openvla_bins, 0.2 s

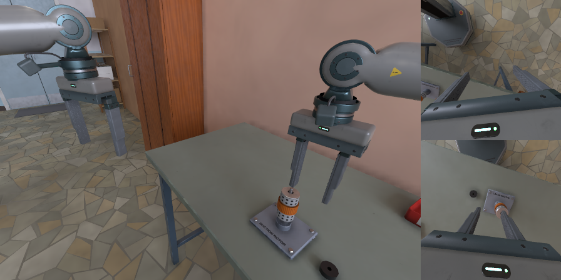R 221 107 431, 0 89 45, -68 -33 65, 60. L -279 11 497, 0 89 45, -90 -20 40, 128. Camera 1329, 0 -89 -45

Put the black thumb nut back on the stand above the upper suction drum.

140 158 118 129 128 128 120 128 128 128 128 128 128 255
